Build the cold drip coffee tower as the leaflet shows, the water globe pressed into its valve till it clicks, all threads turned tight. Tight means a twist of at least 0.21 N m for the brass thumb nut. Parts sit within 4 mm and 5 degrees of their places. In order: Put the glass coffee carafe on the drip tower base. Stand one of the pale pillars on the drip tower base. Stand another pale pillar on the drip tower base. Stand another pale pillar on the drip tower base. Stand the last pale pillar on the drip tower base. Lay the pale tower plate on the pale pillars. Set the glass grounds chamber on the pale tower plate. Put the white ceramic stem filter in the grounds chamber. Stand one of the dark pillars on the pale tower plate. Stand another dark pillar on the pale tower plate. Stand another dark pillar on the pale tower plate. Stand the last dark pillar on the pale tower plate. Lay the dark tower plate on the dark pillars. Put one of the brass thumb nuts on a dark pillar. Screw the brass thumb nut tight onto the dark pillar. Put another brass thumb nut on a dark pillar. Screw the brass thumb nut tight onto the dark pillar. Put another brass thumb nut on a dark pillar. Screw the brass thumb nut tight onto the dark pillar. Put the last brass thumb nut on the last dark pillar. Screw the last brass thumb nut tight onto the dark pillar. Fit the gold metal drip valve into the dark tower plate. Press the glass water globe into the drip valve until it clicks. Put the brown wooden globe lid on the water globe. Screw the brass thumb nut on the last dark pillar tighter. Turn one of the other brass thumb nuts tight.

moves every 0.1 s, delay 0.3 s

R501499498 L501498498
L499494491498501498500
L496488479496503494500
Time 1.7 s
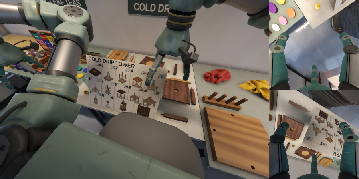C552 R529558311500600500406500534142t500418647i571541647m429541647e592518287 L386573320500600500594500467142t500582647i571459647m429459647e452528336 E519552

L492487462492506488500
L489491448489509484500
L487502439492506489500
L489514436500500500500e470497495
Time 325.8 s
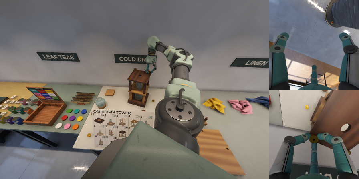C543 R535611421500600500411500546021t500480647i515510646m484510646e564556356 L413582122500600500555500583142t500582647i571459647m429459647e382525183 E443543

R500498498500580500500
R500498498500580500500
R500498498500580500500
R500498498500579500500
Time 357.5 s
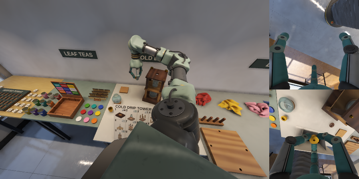C543 R506605388505600492594492467021t500482647i516509646m483510646e561560355 L413583121500600499555500583142t500582647i571459647m429459647e381526181 E443543

hold
hold
hold
hold
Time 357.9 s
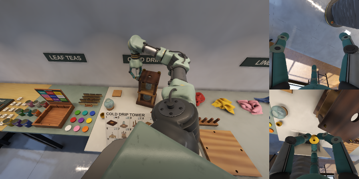C543 R505605388505599491594492467021t500482647i516509646m483510646e560559354 L412582120500600499555501583142t500582647i571459647m429459647e380526180 E443543

hold
hold
hold
hold
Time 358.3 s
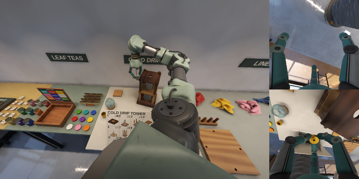C543 R506604390505600492594492467021t500482647i516509646m483510646e562560358 L413584122500600500555500583142t500582647i571459647m429459647e382526185 E443543

hold
R511490495501499501500
R523484498502499502500t500508496i489496495m511494494
R533484510505497505500
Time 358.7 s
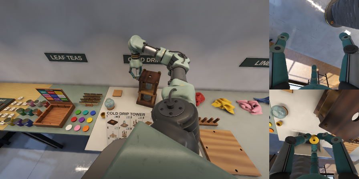C543 R506605389505600492594492467021t500482647i516509646m483510646e561560356 L413583122500600499555500583142t500582647i571459647m429459647e381526183 E443543

R534491521507496506500
R521504525506498505500t500504498i493498497m507495496
R506515522504501501500
R496516513m508495496
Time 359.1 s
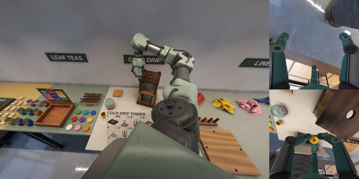C543 R511601390503600494595495468021t500482646i516509646m483510646e567557355 L413583122500600500555500583142t500582647i571459647m429459647e382526183 E443543

R495510506i493497497
hold
hold
hold
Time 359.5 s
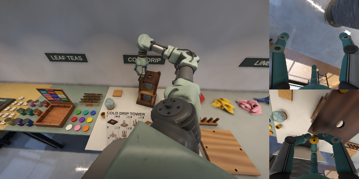C543 R515604397500600499595500469022t500482646i516510646m482510646e568556354 L412583122500600500555500583142t500582647i571459647m429459647e381526184 E443543

hold
hold
R500502500
R500506500
